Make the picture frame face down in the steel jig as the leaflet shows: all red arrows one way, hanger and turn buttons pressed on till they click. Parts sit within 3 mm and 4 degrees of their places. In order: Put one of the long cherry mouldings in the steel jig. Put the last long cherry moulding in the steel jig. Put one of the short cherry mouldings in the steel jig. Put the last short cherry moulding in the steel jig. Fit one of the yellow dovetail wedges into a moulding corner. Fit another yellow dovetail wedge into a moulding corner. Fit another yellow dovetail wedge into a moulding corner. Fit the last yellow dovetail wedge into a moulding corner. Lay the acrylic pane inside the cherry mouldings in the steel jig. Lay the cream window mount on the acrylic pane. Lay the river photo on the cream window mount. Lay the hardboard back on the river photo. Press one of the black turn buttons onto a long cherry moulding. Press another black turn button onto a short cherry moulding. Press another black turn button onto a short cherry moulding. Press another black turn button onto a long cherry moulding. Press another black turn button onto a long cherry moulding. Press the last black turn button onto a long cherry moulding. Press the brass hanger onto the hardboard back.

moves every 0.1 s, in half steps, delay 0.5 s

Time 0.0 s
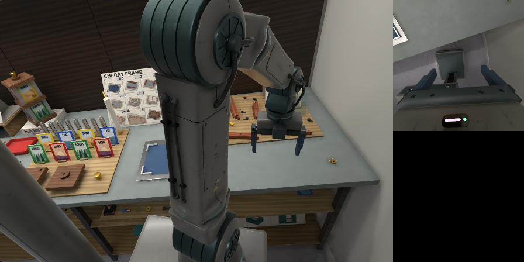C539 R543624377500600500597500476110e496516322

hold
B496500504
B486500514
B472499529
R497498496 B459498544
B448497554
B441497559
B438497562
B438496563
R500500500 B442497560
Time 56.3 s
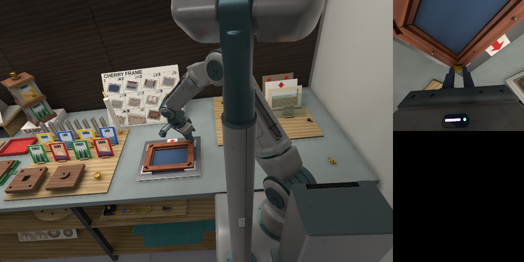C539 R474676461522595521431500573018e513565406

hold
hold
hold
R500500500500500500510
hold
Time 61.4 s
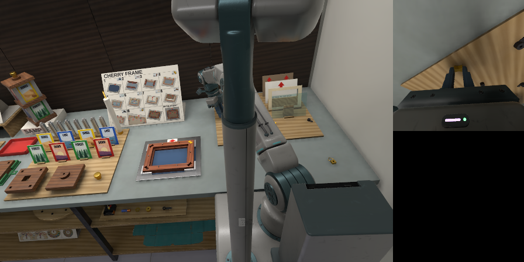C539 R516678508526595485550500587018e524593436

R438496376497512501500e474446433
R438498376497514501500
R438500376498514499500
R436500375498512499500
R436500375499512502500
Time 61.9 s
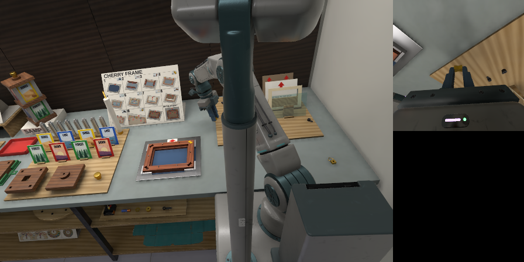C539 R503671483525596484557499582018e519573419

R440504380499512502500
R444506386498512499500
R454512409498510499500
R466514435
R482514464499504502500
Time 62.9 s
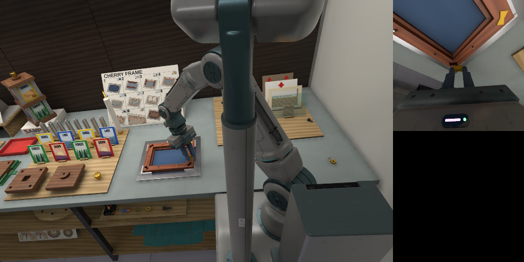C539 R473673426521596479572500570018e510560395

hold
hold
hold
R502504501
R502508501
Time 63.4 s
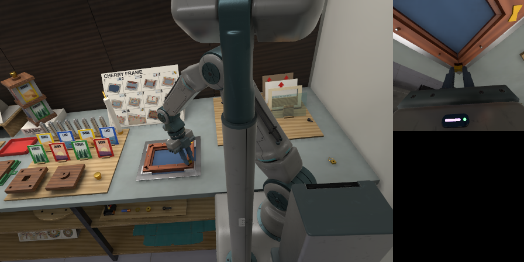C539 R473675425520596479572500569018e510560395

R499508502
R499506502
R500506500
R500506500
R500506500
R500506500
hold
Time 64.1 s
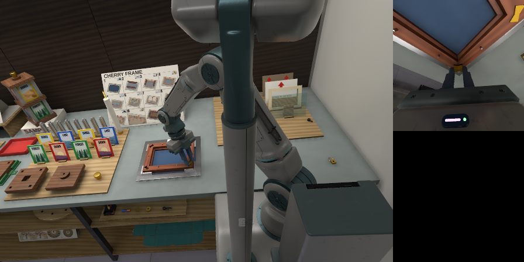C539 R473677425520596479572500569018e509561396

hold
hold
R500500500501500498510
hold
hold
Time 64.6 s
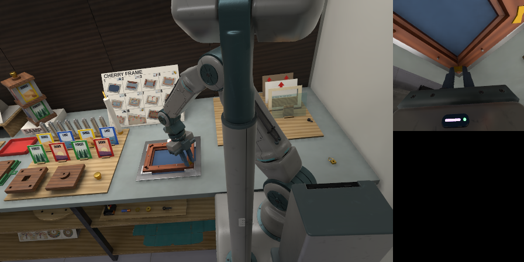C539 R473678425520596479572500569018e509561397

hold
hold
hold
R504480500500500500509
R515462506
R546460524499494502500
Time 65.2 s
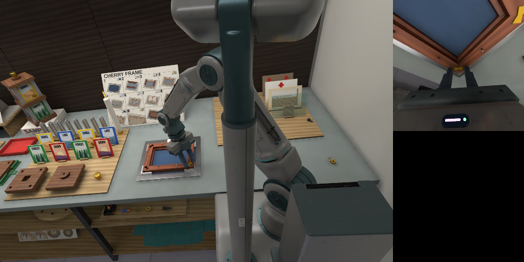C539 R473678425521596479572499569028e508561396

R579468543499488502500
R603478557500484500500
R613486560500484500500
R618494563500484500500
R620498564500482500500
R618500563501482498500
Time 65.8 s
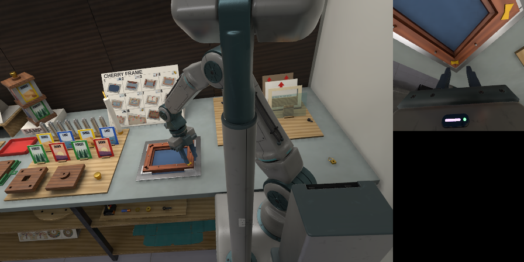C539 R479672428521596479570500571037e516557395

R617500562503482499500
R619498561502484501500
R619498561500484500500
R618500563501482498500
R618502563501482498500
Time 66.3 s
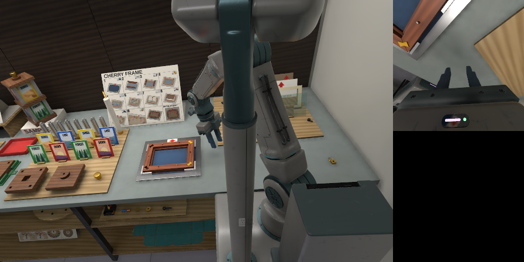C539 R510669444523596483558501581037e528554397

R618500563501484498500
R618502563501484498500
R611506559501484498500e533520537
R605508554501484498500e531524536
R584512543501488498500
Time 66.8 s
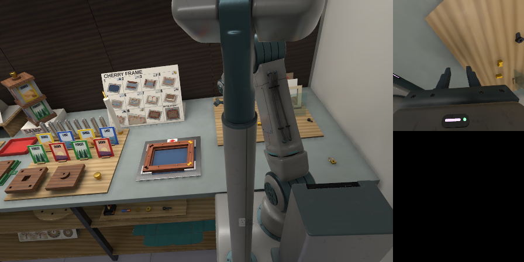C539 R542669460526596487545500589037e539556404

R559514530500492500500
R529512517
R510512507501498498500
R502508501
R500504500
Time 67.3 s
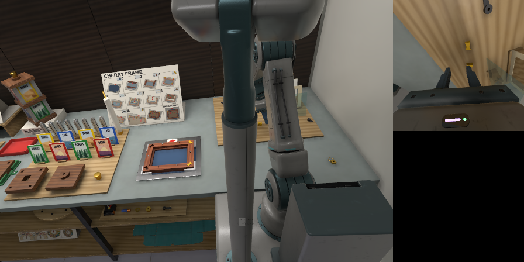C539 R571670476528596491531500595037e548561413

R500502500
hold
hold
hold
R501516498500498500500
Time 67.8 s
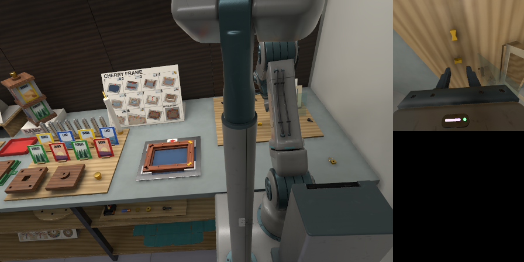C539 R577673479529595491529500596037e550564415

R501534498500496500500
R501538498
R500530500
R500516500
hold
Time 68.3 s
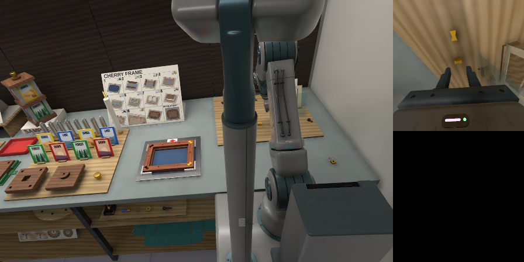C539 R577674479529595492528500596037e550564416

hold
R500500500500500500462
hold
hold
hold
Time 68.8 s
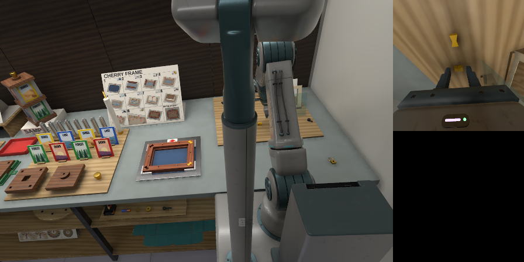C539 R577681479529595492527500596037e550567419

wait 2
R498480499
R489462499
R458452494500504500500
R422456489499508502500
R390466486499510502500
R376478483500512500500
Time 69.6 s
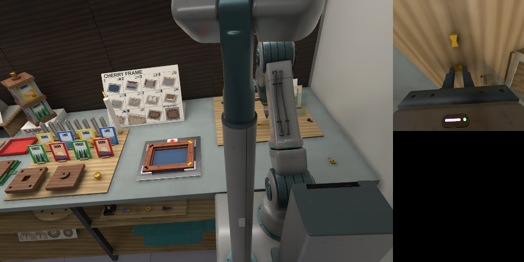C539 R577681478529595492527500596018e550566418

R371488483500514500500
R371492483499514502500
R371496483499514502500
R371498483500512500500
R371498483500512500500
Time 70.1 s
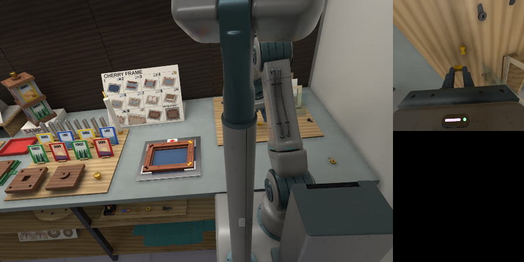C539 R559670476528596491533500595018e542561412

R372498482499514502500
R372496482499514502500
R372498482500512500500
R371498483500512500500
R371498483500514500500
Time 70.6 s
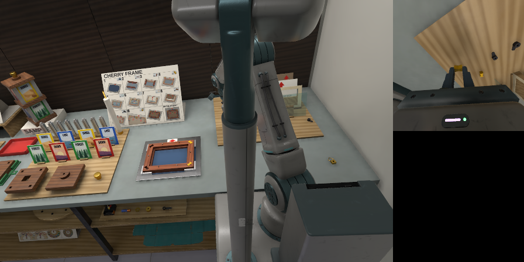C539 R525668473527596487544500590018e528563411

R373496484500514500500
R372498482500512500500
R372498482499512502500
R372498482499514502500
R373500484500514500500
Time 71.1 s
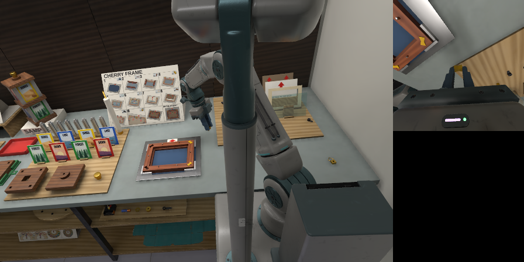C539 R490668468525595484555500584018e513570413

R374506483500512500500
R380512484500512500500
R393518485500512500500
R421526491500508500500
R452530493
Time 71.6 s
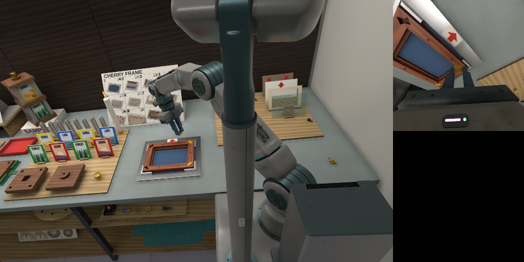C539 R456667464523595481565500576018e496584415

R479524498501502503500
R493516501
hold
R502504501
hold
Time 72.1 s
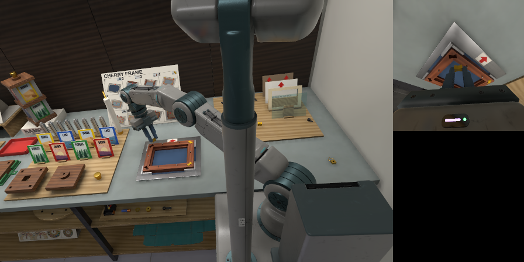C539 R428671461522595479571499570018e481608416

hold
hold
hold
hold
R498504499
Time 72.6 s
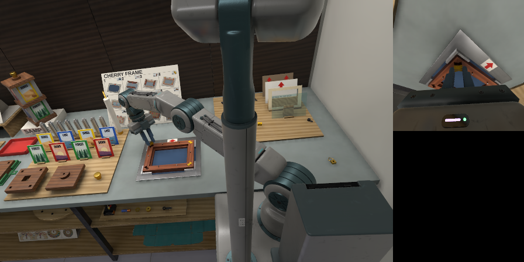C539 R427674461521595479572500570018e481609416

R497508501
R499508502
R500506500
R500506500
R500506500
R502508501
R502508501
hold
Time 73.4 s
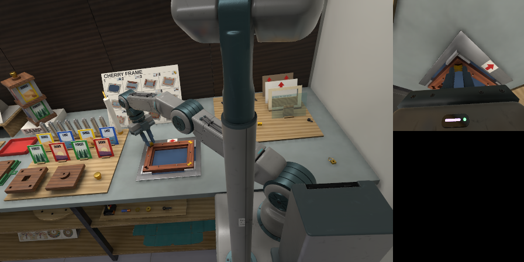C539 R426676461521595479572500570018e480611416

hold
hold
R500500500498500499510
hold
hold
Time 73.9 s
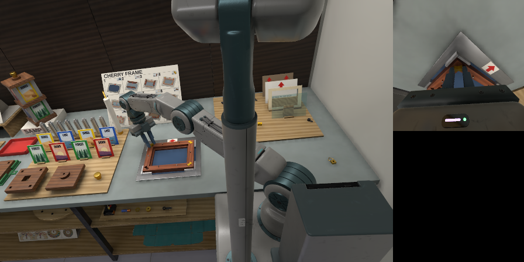C539 R426678461521595479572500570018e480611417

R501498498
hold
hold
R504482500502502501509
R514464503502504501500
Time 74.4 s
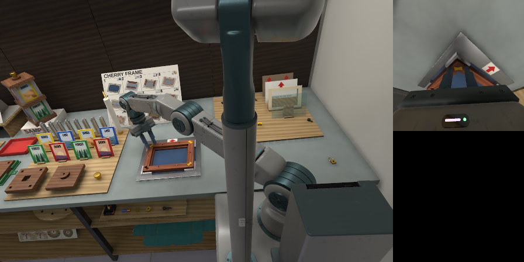C539 R426678461521595478572500570028e480613417

R547458509502510501500
R582470515502518501500
R612478519502524501500e568388494
R626486522502528501500
R632492523502528501500
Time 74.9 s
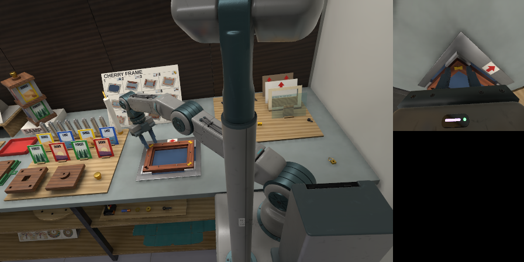C539 R427675461521595479572500569037e481608416

R636496525502528501500
R634498524502528501500
R632498523502530501500
R632498523500530500500
R634498524500528500500
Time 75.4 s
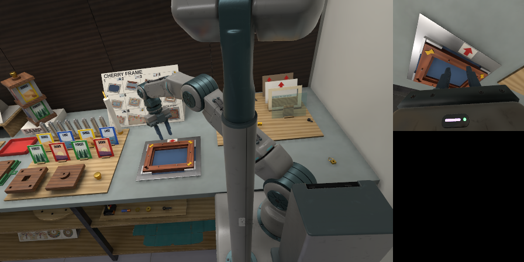C539 R453669465515596477585499553037e499582416

R634500524500528500500
R634500524500530500500
R634498524498530499500
R634498524498528499500
R634500524498528499500
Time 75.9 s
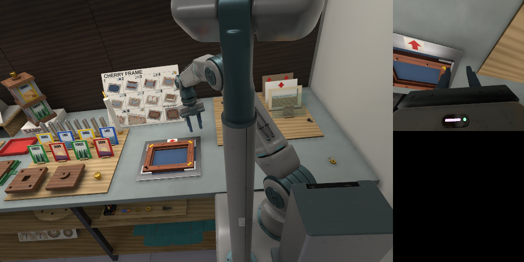C539 R489669471508596475596500529037e518570416

R634502524498530499500
R630506522498528499500
R624508521497526501500e546518524
R599510517497522501500
R572514512498516499500
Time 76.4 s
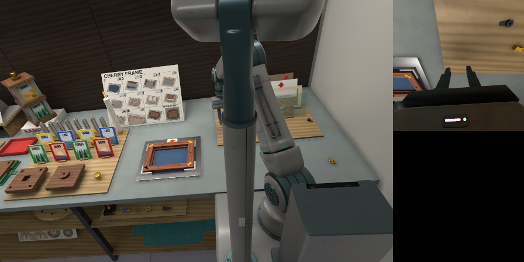C539 R524669477500596473600500502037e533567418

R541514508499508497500
R519514503
R504508502500502500500
R500504500
R500502500500500500500
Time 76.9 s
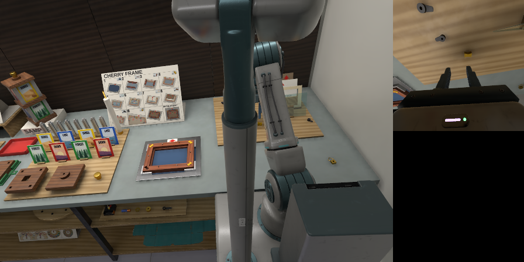C539 R555671482493596472598501479037e545572424

hold
R500500500
hold
hold
R500514500
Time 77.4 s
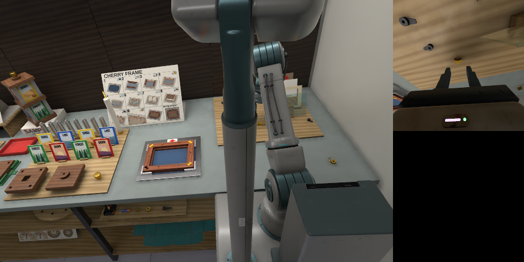C539 R559673482493596471597500476037e546573426

R500530500
R500538500500498500500
R500532500
R501520498
hold
hold
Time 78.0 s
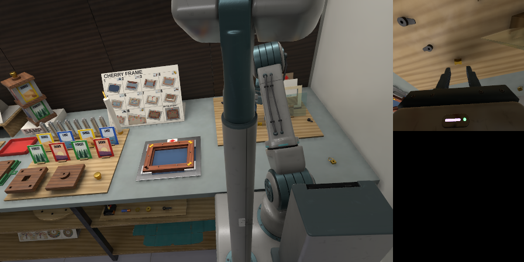C539 R559676483493596471597500476037e546574427

R500500500500500500462
hold
hold
hold
hold
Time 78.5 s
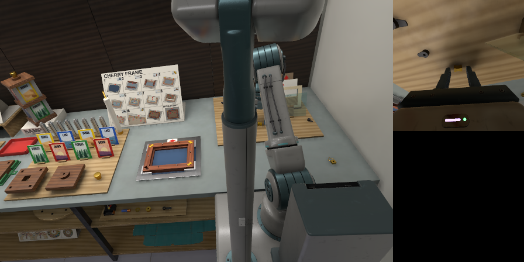C539 R559681482493596471597500477037e546576428

hold
R496480498
R487460495500502500500
R455452482500506500500
R421456466500510500500
R393466454501514498500
R380478450500514500500
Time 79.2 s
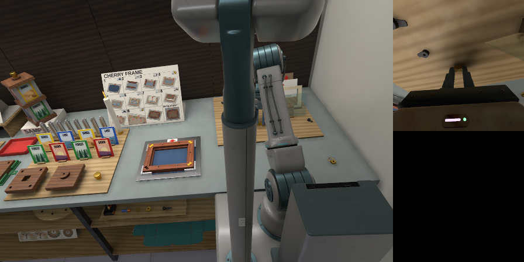C539 R559681482493595471597500477018e546576428

R374488447500514500500
R376494448500516500500
R377494446502516501500
R375496445500516500500
R374496447500516500500
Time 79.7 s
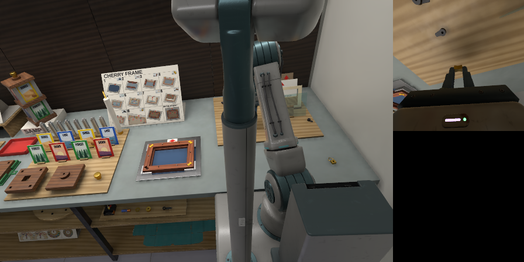C539 R541670475492596473595499469018e537565417

R376496448499516502500
R377496446499516502500
R377496446502516501500
R374496447500514500500
R374496447499514502500
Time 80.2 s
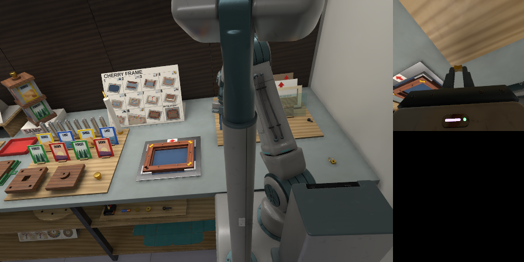C539 R507669461488596475589499455018e526560406

R376496448499516502500e449508472
R377496446499516502500
R375500445499516502500
R376502448499516502500
R380508450501514503500
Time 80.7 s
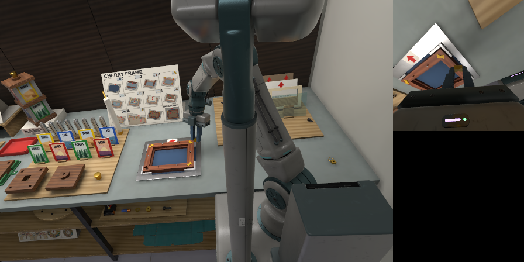C539 R474668447485596476582499443018e515559398

R390514452501514503500
R418524462500510500500
R447528477500506500500
R474524489499504502500
R491516495
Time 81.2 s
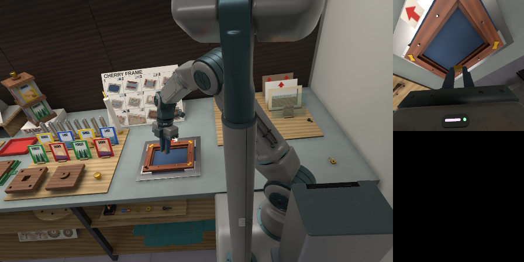C539 R440668434481596478573499432018e500564392

R500510500
hold
R500502500
hold
hold
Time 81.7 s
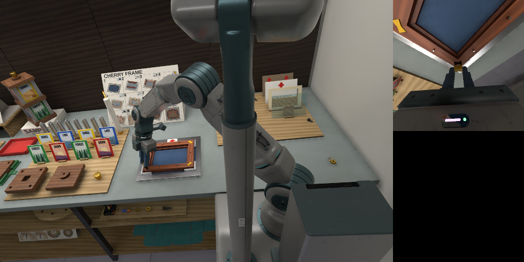C539 R424674427479596480568499427018e492569392

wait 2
R502504501
R502508501
R500508500
R500506500
R500504500
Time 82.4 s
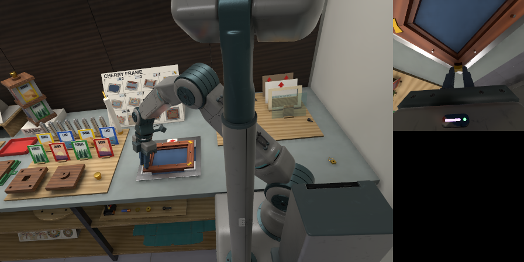C539 R424675427479596480568500427018e492570392

R503506499
R503506499
R500506500
hold
R500502500
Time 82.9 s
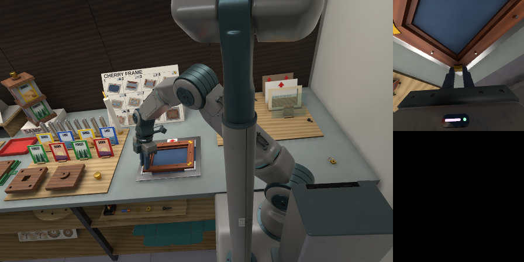C539 R424677427479596480568500427018e491571392

hold
hold
R500500500500500500510
hold
hold
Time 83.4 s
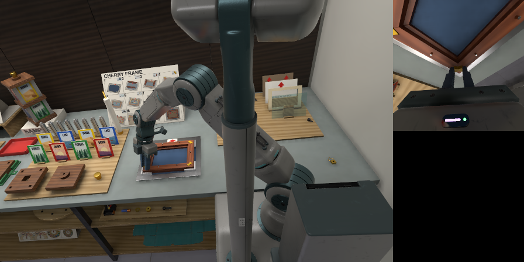C539 R424678427479596480568500427018e491571393

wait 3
R502480501500500500503
R504456502
R512424504500502500500
R522402509
R548396520499506497500
R577408535498510495500
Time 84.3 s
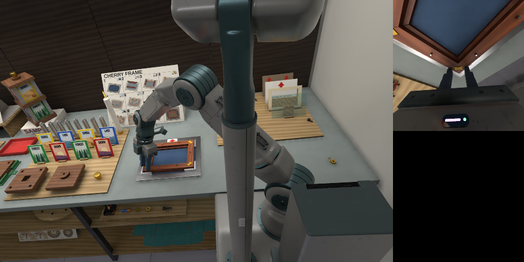C539 R424678427479596480568499427028e492570392

R599432544495512493500
R612454549495512493500
R619476552496514491500
R624490552496514491500
R623498554496514491500
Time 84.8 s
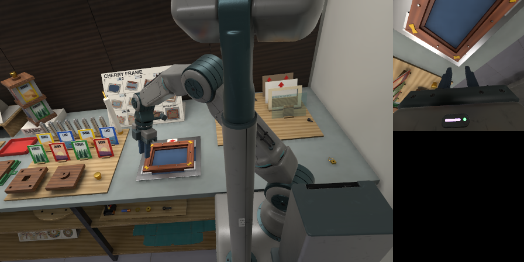C539 R432656430479596480565499424031e503560387

R623500554496514491500
R623500554496514491500
R623500554496514491500e522500518
R623500554496514491500e519502521
R621500553497514492500
